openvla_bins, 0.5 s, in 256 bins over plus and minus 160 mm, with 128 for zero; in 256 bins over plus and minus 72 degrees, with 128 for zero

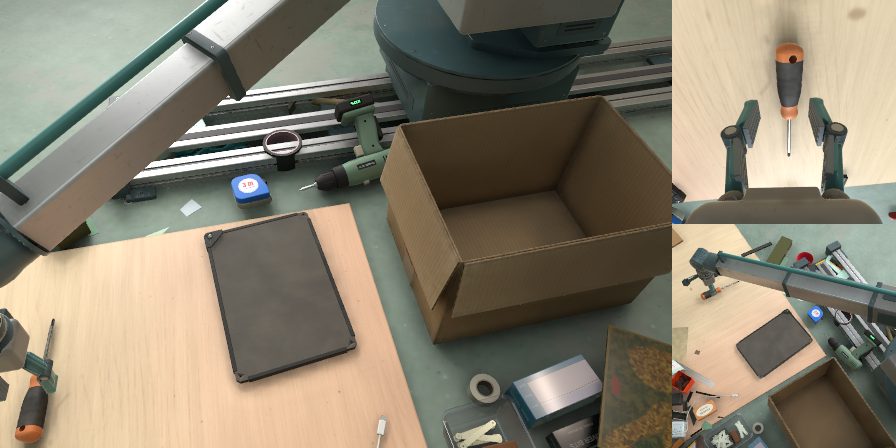R -439 228 718, -6 67 74, -98 11 -18, 53. Base. Camera 785, 1 -63 -78

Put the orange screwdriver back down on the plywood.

146 92 112 111 115 138 140 128 128 128
